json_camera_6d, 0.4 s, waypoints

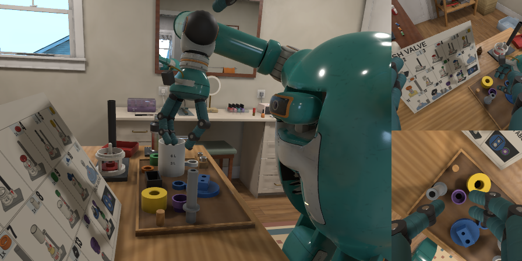R -33 19 578, -18 98 4, -83 -18 54, 30, tips 0 -24 146, 12 23 146, -12 23 147. L 8 -175 333, -79 43 43, 40 -15 90, 126, tips 0 75 145, 12 -74 147, -12 -74 147. Base. Camera 333, 5 -97 -23
{"right": {"position": [-0.033, 0.019, 0.578], "rotation": [-0.534, -0.065, -0.843, -0.825, -0.176, 0.537], "gripper": 0.030, "thumb": [0.000, -0.024, 0.146], "index": [0.012, 0.023, 0.146], "middle": [-0.012, 0.023, 0.147]}, "left": {"position": [0.008, -0.175, 0.333], "rotation": [-0.455, -0.889, 0.056, 0.403, -0.149, 0.903], "gripper": 0.126, "thumb": [0.000, 0.075, 0.145], "index": [0.012, -0.074, 0.147], "middle": [-0.012, -0.074, 0.147]}, "base": [0.000, 0.000, 0.000]}

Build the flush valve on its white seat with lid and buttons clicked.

{"right": {"position": [-0.001, 0.037, 0.550], "rotation": [-0.524, -0.108, -0.845, -0.828, -0.169, 0.535], "gripper": 0.030, "thumb": [0.000, -0.024, 0.146], "index": [0.012, 0.023, 0.146], "middle": [-0.012, 0.023, 0.147]}, "left": {"position": [0.008, -0.174, 0.333], "rotation": [-0.456, -0.888, 0.056, 0.404, -0.150, 0.902], "gripper": 0.126, "thumb": [0.000, 0.075, 0.145], "index": [0.012, -0.074, 0.147], "middle": [-0.012, -0.074, 0.147]}, "base": [0.000, 0.000, 0.000]}
